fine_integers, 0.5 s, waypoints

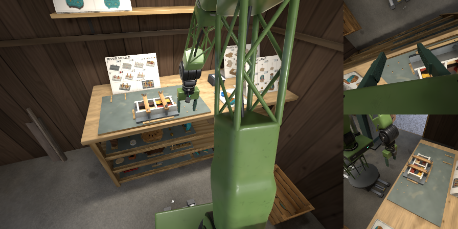R 631 0 1001, 0 0 -100, 0 100 0, 80. Base. Camera 23 182 1534, 73 -11 -67, -15 -99 0
63121,18,100119,-13,-31407,28,7996,0,0,0

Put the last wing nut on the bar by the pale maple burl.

63077,-7,100164,-67,-31409,-67,7995,-14025,-1810,18
